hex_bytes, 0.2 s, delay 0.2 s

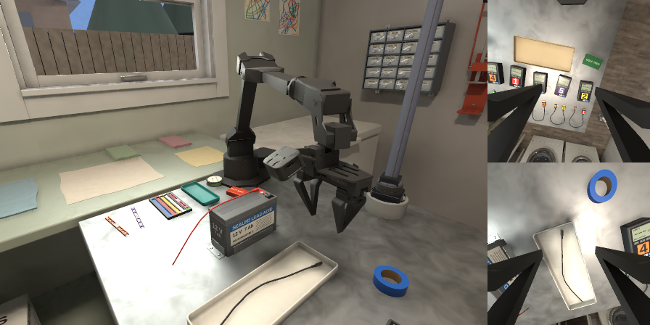R 139 262 393, 3 100 -5, 43 -6 -90, 66. L 489 91 11, 1 100 7, 73 5 -68, 66. Camera 387, -1 36 93, 100 2 0

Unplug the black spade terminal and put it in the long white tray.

done
